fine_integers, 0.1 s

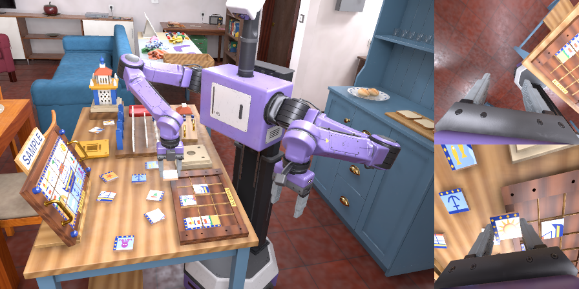R 373 -57 70, 1 0 -100, -83 56 -1, 55. L 339 420 192, -1 0 -100, -4 -100 0, 67. Base. Camera 979 725 733, -65 -59 -48, -70 71 6
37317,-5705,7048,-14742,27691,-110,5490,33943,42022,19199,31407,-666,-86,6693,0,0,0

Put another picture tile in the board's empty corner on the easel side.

33015,-3616,6309,-15033,27529,-110,4496,33936,42034,19181,31405,-667,-76,6693,-8,0,-1
